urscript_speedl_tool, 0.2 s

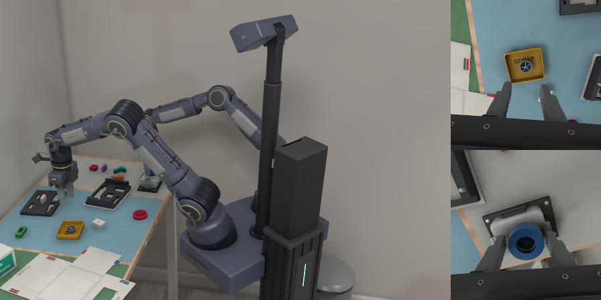R -276 1020 1824, 0 100 0, 37 0 93, 58. L -517 946 1474, 0 100 0, 25 0 97, 40. Base. Camera 1089, 1 45 89, 100 -3 0

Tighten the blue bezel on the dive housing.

speedl(in_tool([0.001, -0.002, -0.003, 0.04, 0.01, -1.98]), a=5) # right
rq_move(122) # right
speedl(in_tool([0.000, 0.000, 0.000, 0.00, 0.00, 0.00]), a=5) # left
rq_move(162) # left
set_base([0.000, 0.000, 0.00])
